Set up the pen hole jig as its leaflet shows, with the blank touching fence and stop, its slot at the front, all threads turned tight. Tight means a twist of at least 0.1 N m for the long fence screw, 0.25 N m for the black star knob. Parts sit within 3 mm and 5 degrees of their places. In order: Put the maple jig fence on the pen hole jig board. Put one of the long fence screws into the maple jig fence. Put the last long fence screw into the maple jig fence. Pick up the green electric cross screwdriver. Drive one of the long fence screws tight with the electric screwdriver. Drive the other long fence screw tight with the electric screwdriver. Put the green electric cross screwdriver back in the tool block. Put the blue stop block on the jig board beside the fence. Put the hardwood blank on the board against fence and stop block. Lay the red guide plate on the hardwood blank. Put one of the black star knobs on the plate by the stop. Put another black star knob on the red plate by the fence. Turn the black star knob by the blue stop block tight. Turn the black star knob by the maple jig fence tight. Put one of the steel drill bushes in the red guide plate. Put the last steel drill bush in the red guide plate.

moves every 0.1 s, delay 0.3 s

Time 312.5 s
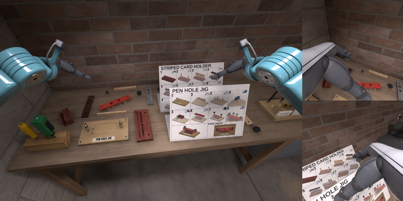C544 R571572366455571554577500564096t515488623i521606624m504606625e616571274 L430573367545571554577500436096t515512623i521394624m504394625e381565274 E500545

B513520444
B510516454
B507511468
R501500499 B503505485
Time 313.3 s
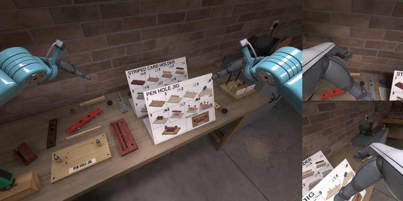C544 R571572366455571554577500564096t515488623i521606624m504606625e616571274 L430573367545571554577500436096t515512623i521394624m504394625e381565273 E500545

B504525441
B504528434
B504529432
B504528434
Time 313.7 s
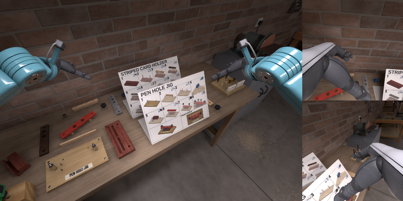C544 R570572366455571554577500564096t515488623i521606624m504606625e616571274 L430573367545571554577500436096t515512623i521394624m504394625e381565274 E500545

B504526441
B503521451
B502515464
B501508480
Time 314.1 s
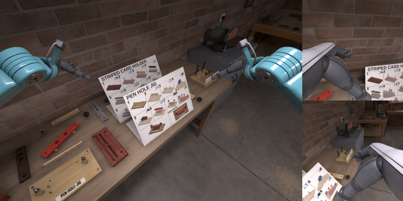C544 R570572366455571554577500564096t515488623i521606624m504606625e616571274 L430573367545571554577500436096t515512623i521394624m504394625e381565274 E500545

hold
hold
hold
hold
